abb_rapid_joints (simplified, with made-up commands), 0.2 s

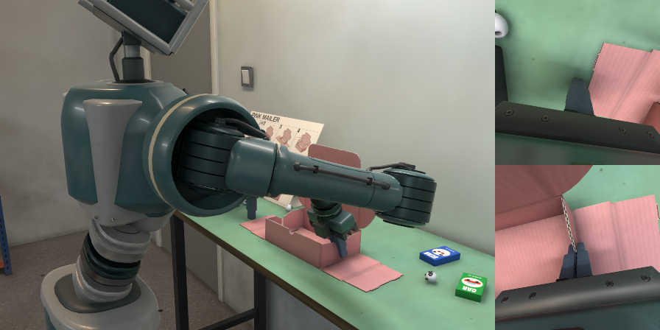R joints 74 30 -96 104 50 -76 81, 484 -88 28, 39 0 -92, 0 -100 0, 2. L joints 81 50 -101 92 83 -72 44, 477 275 12, 0 1 -100, 1 -100 -1, 0. Torso joints 377. Base. Camera -277 -779 504, 56 79 -25, 82 -58 -1
T_ROB_R: MoveAbsJ [74.0,30.4,-95.7,104.4,50.4,-75.9,80.8], v10, fine, tool0;
T_ROB_R: g_MoveTo 2.1;
T_ROB_L: MoveAbsJ [80.6,50.4,-101.0,92.3,82.9,-72.3,43.9], v10, fine, tool0;
T_ROB_L: g_MoveTo 0.0;
Set_torso [377.0];
Set_base [0.0,0.0,0.0];

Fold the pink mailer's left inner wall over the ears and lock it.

T_ROB_R: MoveAbsJ [73.0,30.0,-96.6,103.5,49.3,-75.1,81.2], v40, fine, tool0;
T_ROB_R: g_MoveTo 0.2;
T_ROB_L: MoveAbsJ [80.8,48.5,-100.8,92.1,82.8,-73.3,45.4], v60, fine, tool0;
T_ROB_L: g_MoveTo 0.4;
Set_torso [375.7];
Set_base [0.1,0.0,0.0];
